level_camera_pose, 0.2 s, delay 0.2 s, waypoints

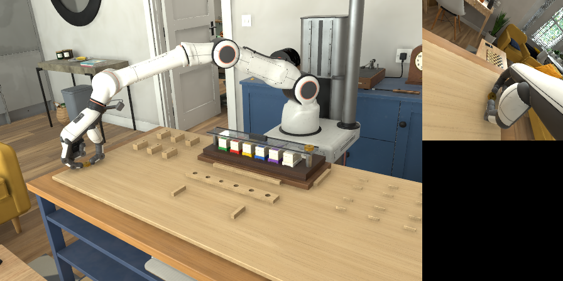R -459 508 1108, 0 100 0, -81 0 -59, 9, tips 25 44 154, 26 87 156, 9 62 98, -14 57 88, -30 57 79. Base. Camera 1358, -3 37 93, 100 7 0
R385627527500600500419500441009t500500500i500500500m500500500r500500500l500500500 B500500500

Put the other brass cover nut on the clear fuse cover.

R385626527500600500419500442007t500503499i500497500m500500495r500501496l500501496
